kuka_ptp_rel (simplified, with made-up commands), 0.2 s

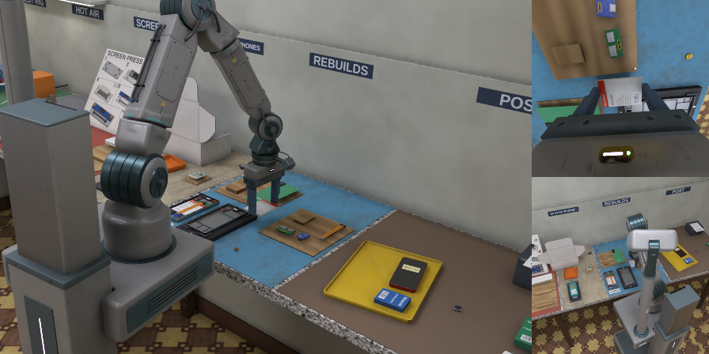R joints -10 28 -25 127 24 28 66, 444 -81 63, 1 -1 -100, -99 16 -1, 77. Torso joints 506. Base. Camera -774 -832 771, 78 48 -40, 54 -84 3

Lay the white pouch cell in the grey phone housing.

PTP_REL {A1 -5.10, A2 -3.34, A3 0.20, A4 6.29, A5 0.27, A6 -3.22, A7 3.48}
GRIP(73.6)
